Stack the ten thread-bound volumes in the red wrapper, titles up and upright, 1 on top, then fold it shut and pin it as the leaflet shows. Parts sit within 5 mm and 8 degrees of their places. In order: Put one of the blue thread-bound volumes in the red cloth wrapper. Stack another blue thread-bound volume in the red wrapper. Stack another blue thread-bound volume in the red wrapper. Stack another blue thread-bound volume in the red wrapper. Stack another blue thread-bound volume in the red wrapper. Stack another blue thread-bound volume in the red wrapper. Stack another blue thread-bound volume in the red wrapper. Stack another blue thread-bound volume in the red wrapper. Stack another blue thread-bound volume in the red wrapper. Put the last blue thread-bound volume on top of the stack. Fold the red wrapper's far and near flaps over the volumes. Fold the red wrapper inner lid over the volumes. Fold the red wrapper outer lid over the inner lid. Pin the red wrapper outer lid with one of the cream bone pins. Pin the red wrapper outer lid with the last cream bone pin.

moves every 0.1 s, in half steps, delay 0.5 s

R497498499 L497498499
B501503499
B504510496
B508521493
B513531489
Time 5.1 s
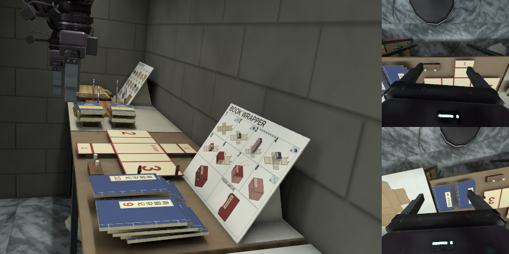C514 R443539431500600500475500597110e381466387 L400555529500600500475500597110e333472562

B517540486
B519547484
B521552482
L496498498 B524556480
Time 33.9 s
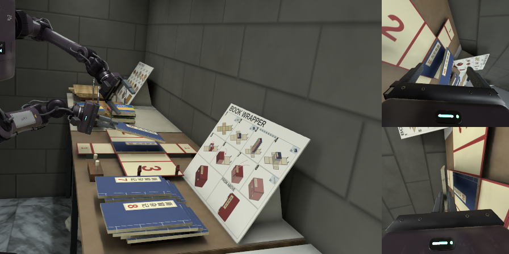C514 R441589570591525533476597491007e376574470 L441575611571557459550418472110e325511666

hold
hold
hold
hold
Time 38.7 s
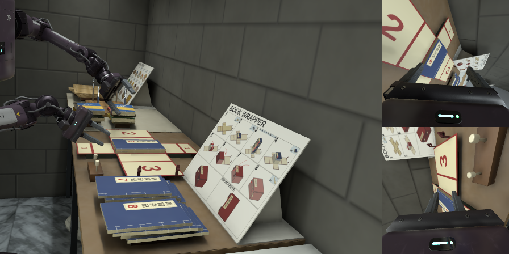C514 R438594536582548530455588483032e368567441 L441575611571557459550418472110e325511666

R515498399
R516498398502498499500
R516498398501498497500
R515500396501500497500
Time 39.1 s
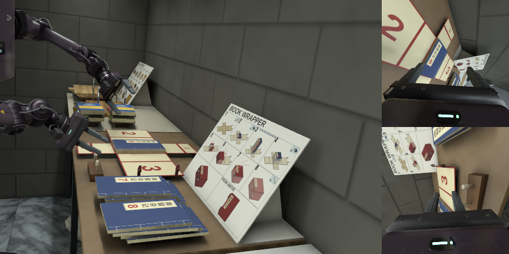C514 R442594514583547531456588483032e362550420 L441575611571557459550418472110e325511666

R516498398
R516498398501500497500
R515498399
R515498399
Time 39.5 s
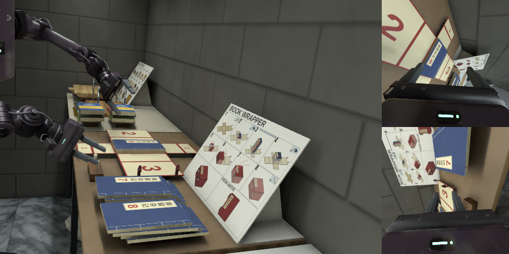C514 R446593491583546532457589484032e355531409 L441575611571557459550418472110e325511666

R516498398501498497500
R515498399
R515498399
R515498403
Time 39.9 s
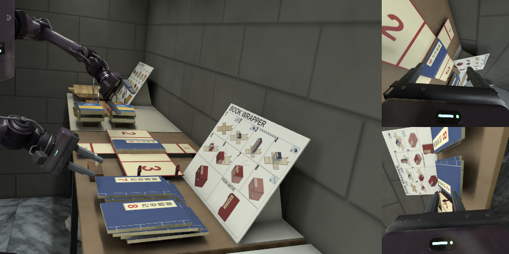C514 R449593468584544532459590484032e350515405 L441575610571557459550418472110e325511666

R514498409
R509498428
R507500451
R504500476
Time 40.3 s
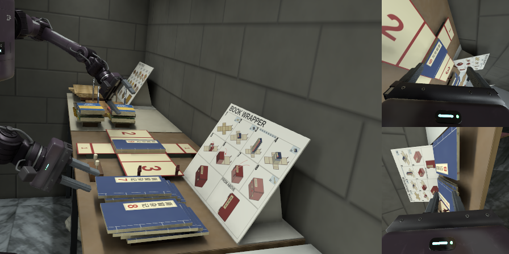C514 R453593445584543533460590484032e348507404 L441575610571557459550418472110e325511666

R500498493
hold
hold
hold
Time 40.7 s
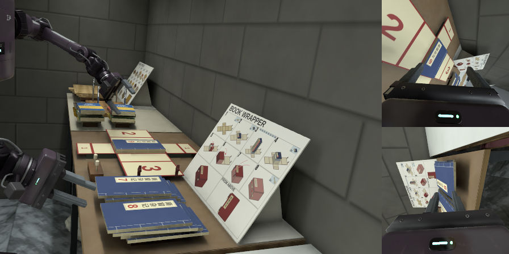C514 R456593427584543533460590484032e347505404 L441575610571557459550418472110e325511666

hold
hold
R498498504
hold
hold
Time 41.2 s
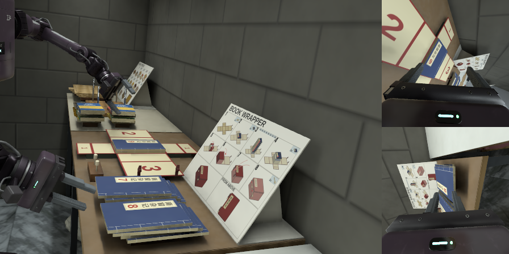C514 R456593425584543533460590484032e347506404 L441575610571557459550418472110e325511666

R498500501502500499500
hold
R498504501
R508526505
R516550511
R523550514
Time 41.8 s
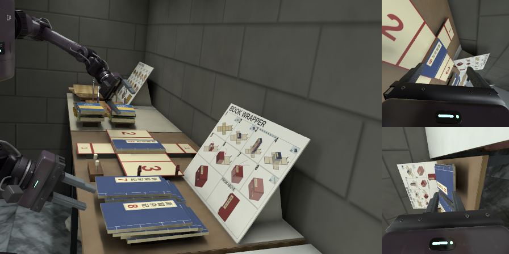C514 R456593425584543533460590484032e347506404 L441575610571557459550418472110e325511666

R528534511
R532516513
R534504517
R526498512
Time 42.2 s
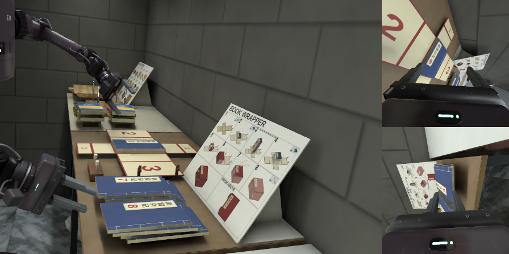C514 R457596425584542533461591485032e348509404 L441575610571557459550418472110e325511666

R514496508
R504494502
R498490501499500498500
R497476499502500492500
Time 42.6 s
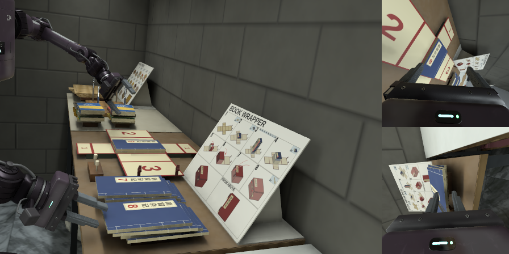C514 R464604428584542534461591485032e352520405 L441575610571557459550418471110e325511666

R496464500505500485490
R498456501509500480500
R498456501510500478500
R498470501505500485500
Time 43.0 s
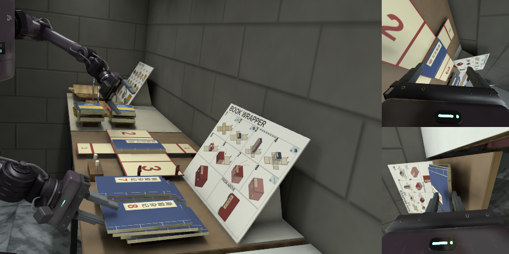C514 R468604430584542533461591485032e353522406 L441575610571557459550418472110e325511666

hold
hold
R498498501502500499478
hold
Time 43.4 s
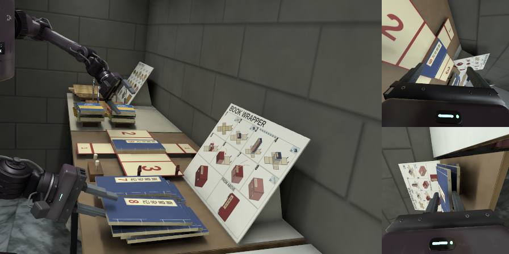C514 R468597430588533535470595488032e352521406 L441575610571557459550418472110e325511666

hold
hold
R498494501
R498480504
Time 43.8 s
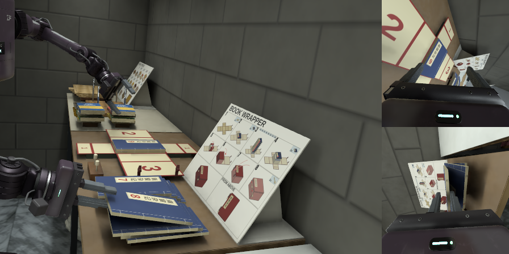C514 R468594430590526535476596490022e352521405 L441575610571557459550418472110e325511666

R495464508
R495460510
R496464509
R498476504
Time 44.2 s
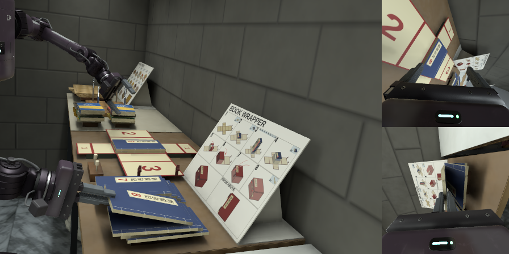C514 R468594430590526536476597491007e352521406 L441575610571557459550418472110e325511666

R498490501
hold
hold
hold
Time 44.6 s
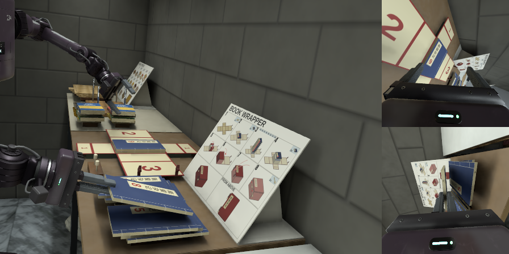C514 R467587432590526535476597491007e350516405 L441575610571557459550418472110e325511666

R491494524
R485492552
R483494574
R480496593
R479498603
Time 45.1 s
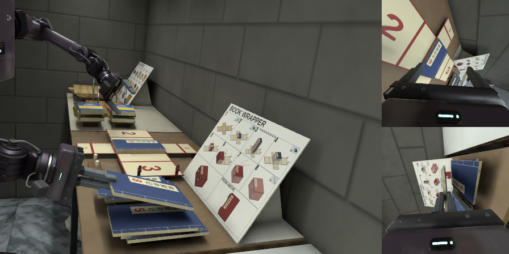C514 R467585432590526536476597491007e350514404 L441575610571557459550418472110e325511666

R477498604
R476498602501500497500
R476498602e518542510
R476498602
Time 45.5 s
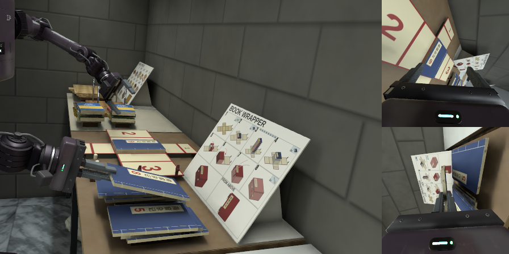C514 R465585445590526535476597491007e350514404 L441575610571557459550418472110e325511666

R479496603
R476500602500500500500
R478498601
R478498601
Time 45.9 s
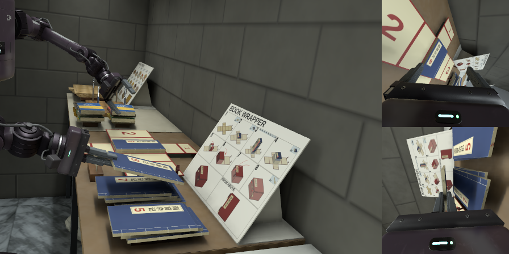C514 R460585468590526535476597491007e351519405 L441575610571557459550418472110e325511666

R478498601502500499500
R476498602e528580556
R476500602e530578566
R478498601
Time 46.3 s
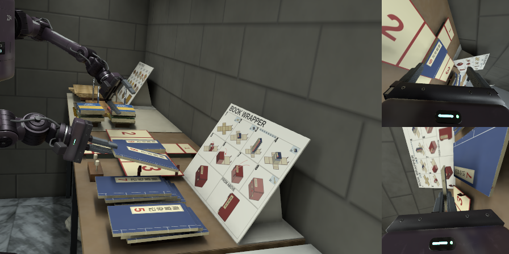C514 R456585491590526535476597490007e355531409 L441575610571557459550418472110e325511666

R478498601
R477500599500502500500
R477500599
R478498601
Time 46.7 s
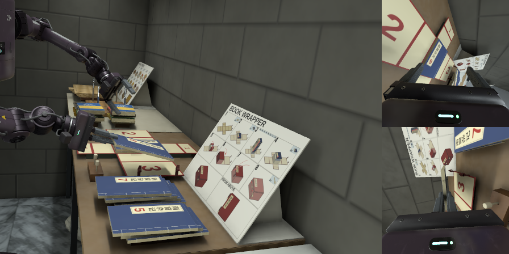C514 R452585514590526534476597491007e361548419 L441575611571557459550418472110e325511666

R477498599e515542604
R477500599e512532603
R478504596e505526603
R480516588502500499500e499518593
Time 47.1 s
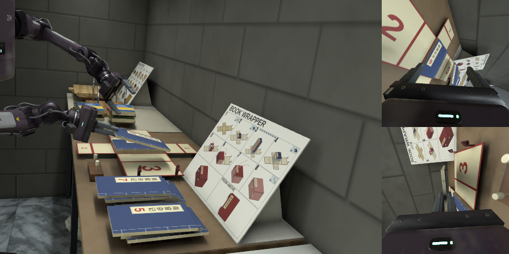C514 R447585537590526534475596491007e365565437 L441575611571557459550418472110e325511666

R481528575e494510581
R484530554
R491526534
R493516516
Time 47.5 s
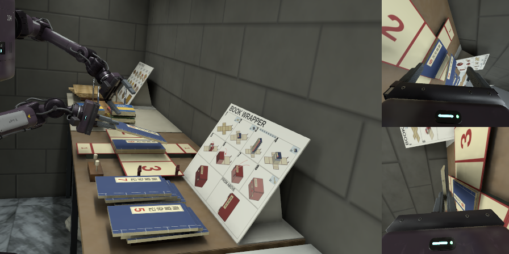C514 R443586560591526533476597491007e368575460 L441575611571557459550418472110e325511666

hold
R499498498
hold
R499498498
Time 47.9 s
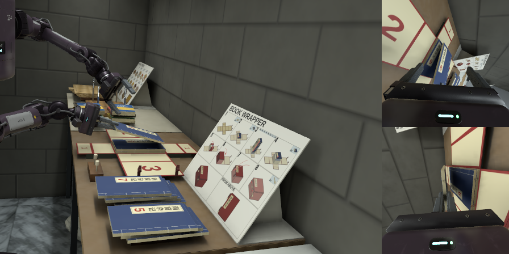C514 R440592575591526533476597491007e367578477 L441575611571557459550418472110e325511666

hold
hold
hold
hold
R499496494
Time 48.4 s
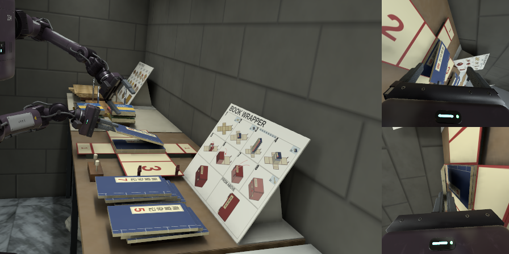C514 R440593577591526533476597491007e366578479 L441575611571557459550418472110e325511666

hold
R498498497
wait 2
R500510500499500498500
R501522502499500498525
R500516500499498498500
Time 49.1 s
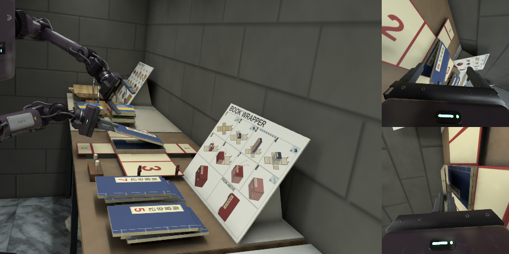C514 R440593576591526533476597491007e366578479 L441575611571557459550418472110e325511666

hold
hold
hold
hold
R499502498499500503500
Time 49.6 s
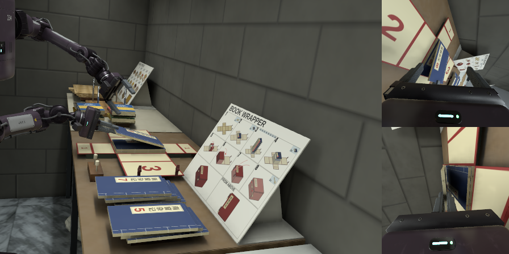C514 R440596577591526533476597491007e366579479 L441575611571557459550418472110e325511666

R499514498495502515500
R499526498493502526500
R495528496490500530500
R490524495489500528500
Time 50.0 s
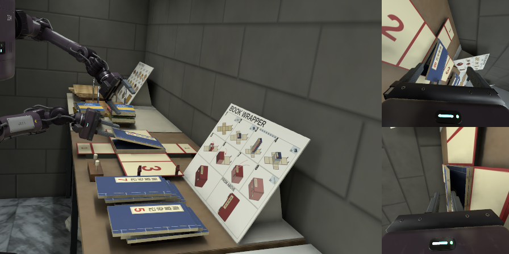C514 R440597577591526534476597490032e366578479 L441575611571557459550418472110e325511666

R483518492493500519500
R479512492
R480506491
R487500494
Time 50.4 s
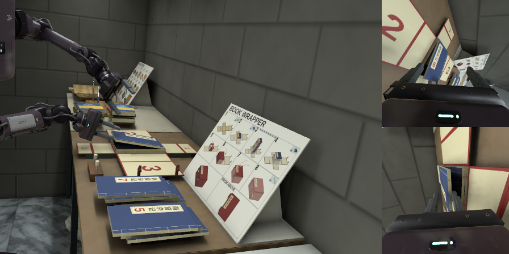C514 R440600577587536532466593487032e366579480 L441575611571557459550418472110e325511666

R503498498
R520498502
R521498503500502500500
R511498503
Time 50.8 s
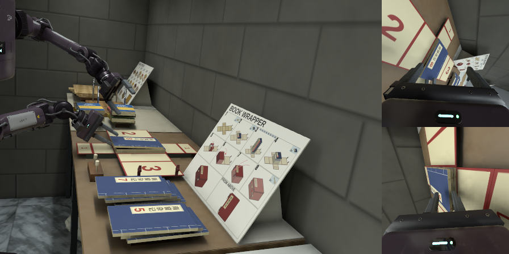C514 R437605576581550530453587482032e364579480 L441575611571557459550418472110e325511666

R504498500
R502498499
hold
hold
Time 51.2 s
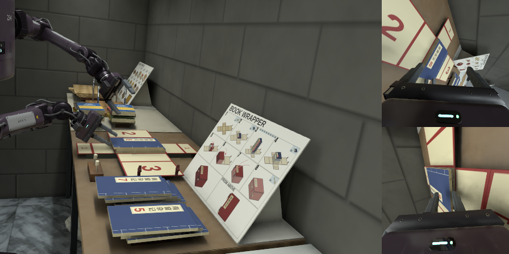C514 R438605576581550530453587482032e364579480 L441575611571557459550418472110e325511666

R488480484
R474462466
R471456445
R473456427e503496437
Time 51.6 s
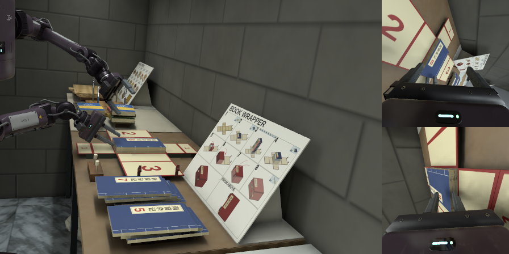C514 R440605576582550529453587483032e365579481 L441575611571557459550418472110e325511666

R485468412501500497500
R500484401
R506494393501502497500
R506496393502502496500
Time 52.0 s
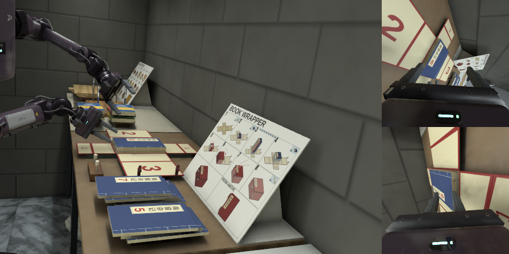C514 R437600571581550529453587483032e365579478 L441575611571557459550418472110e325511666

R509496393
R509498393501500497500
R509498393501502497500e482426396
R508498391502502496500e484414402
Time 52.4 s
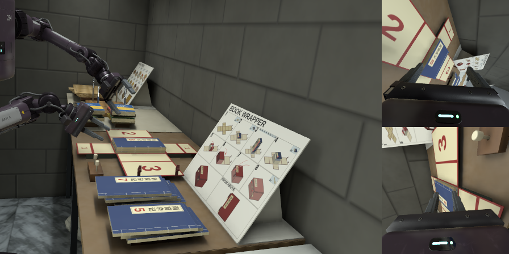C514 R434594551582549530454587483032e363577460 L441575611571557459550418472110e325511666

R509498393
R509498393501500497500
R509498393500500496500
R508498391501502497500
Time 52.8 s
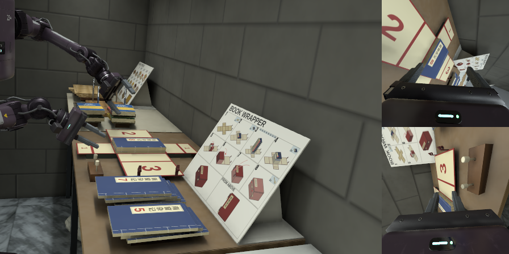C514 R436594527583547529456588484032e358567435 L441575611571557459550418472110e325511666

R508498391501502497500
R509498393
R508498396501500497500
R508498403
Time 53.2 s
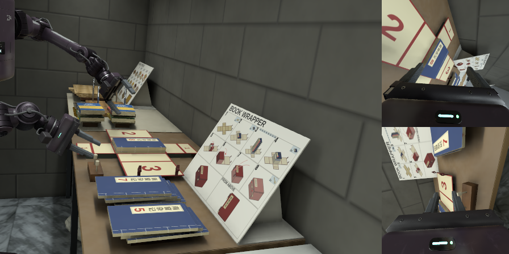C514 R438593504585545529458590485032e353546415 L441575611571557459550418472110e325511666

R506500423
R505498447
R502498473
R499500491
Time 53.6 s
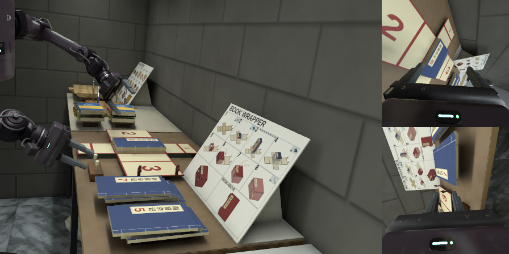C514 R440593480586543529459590486032e350523406 L441575611571557459550418472110e325511666

R498500497
hold
hold
hold
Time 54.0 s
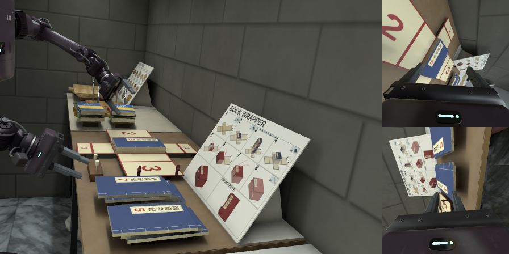C514 R442593465586542529460591486032e348510404 L441575610571557459550418472110e325511666

hold
R498498501
R498500504
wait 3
R508528505
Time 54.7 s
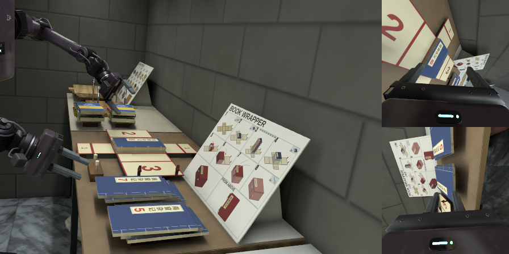C514 R442593464586542529460591486032e348509404 L441575610571557459550418472110e325511666

R518556510
R525552513502502499500
R528534511
R532516510
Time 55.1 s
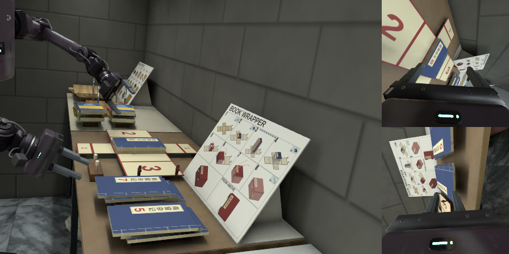C514 R442593464586542529460591486032e348510404 L441575610571557459550418472110e325511666

R533504512
R525500510
R515498505
R506494501
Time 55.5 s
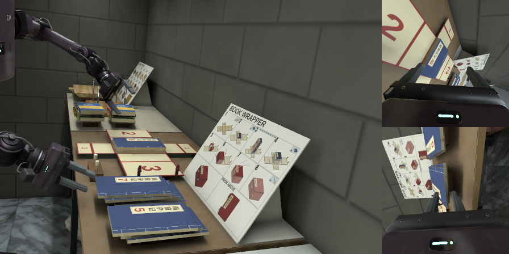C514 R446603467586542528460591487032e349521405 L441575610571557459550418472110e325511666

R500488500
R497476499503500493500
R496466500505500485490
R497458499506500480500
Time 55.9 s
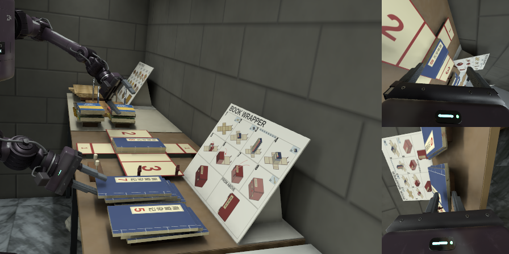C514 R453605469586542528460591487032e351528407 L441575611571557459550418472110e325511666

R499456498507500477500
R500470500505500485500
R498490501
hold
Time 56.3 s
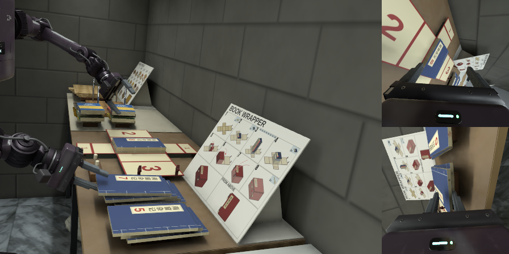C514 R454601469588538529463592488032e351527407 L441575610571557459550418472110e325511666

R497500499500500500478
hold
hold
hold
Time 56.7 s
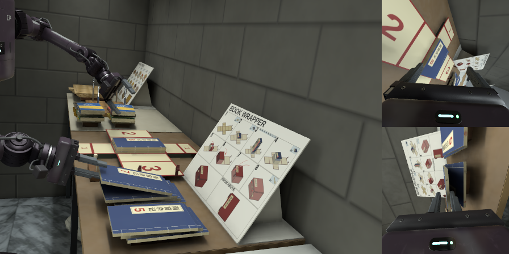C514 R454594469592526530475596492022e350527407 L441575610571557459550418472110e325511666

R498496501
R496480505
R495464508
R495460508
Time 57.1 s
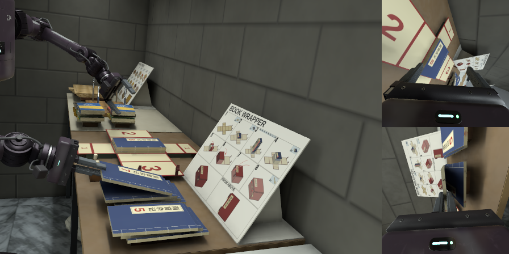C514 R454594469592526530475597492007e350527407 L441575610571557459550418472110e325511666

R495464508501500497500
R498478504
R498490501
hold
hold
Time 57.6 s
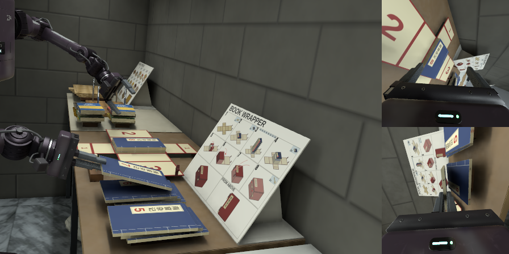C514 R453589470592527530475596492007e350524406 L441575610571557459550418472110e325511666

hold
R494494525
R492492555
R489494580
